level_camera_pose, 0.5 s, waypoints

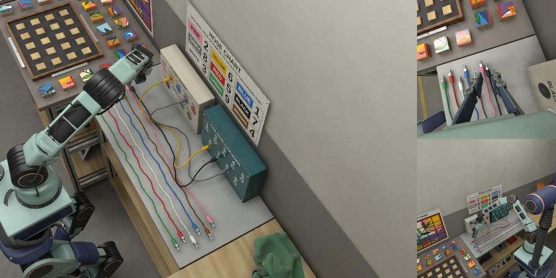R -217 1468 1258, -21 91 37, 88 0 48, 24. Base. Camera 1543, 5 83 56, 100 -6 0
R446867564479591537588500548024 B500500500

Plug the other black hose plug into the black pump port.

R446875564479591537588500548020
